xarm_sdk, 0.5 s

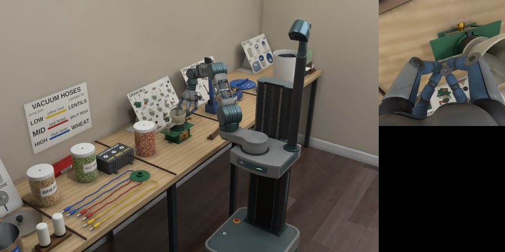R -81 -569 139, 21 -5 -98, 50 -85 15, 20, tips 0 -14 156, 26 0 156, 0 25 157, -13 0 156. Base. Camera 1880 921 1280, -71 -54 -45, -60 80 -1
arm.set_servo_cartesian([-80.5, -569.3, 139.1, 171.2, -9.1, 31.6])
arm.set_gripper_position(106)
arm.move_thumb(0.0, -13.7, 156.1)
arm.move_index(26.4, 0.0, 156.3)
arm.move_middle(0.0, 25.3, 156.9)
arm.move_ring(-12.9, 0.0, 156.2)
base.move(0.0, 0.0, 0.0)

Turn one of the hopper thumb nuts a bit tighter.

arm.set_servo_cartesian([-76.0, -571.2, 143.4, 171.2, -9.3, 42.7])
arm.set_gripper_position(251)
arm.move_thumb(0.0, -31.9, 156.6)
arm.move_index(36.1, 0.0, 156.7)
arm.move_middle(0.0, 35.5, 157.0)
arm.move_ring(-33.3, 0.0, 156.2)
base.move(0.2, 0.0, 0.1)
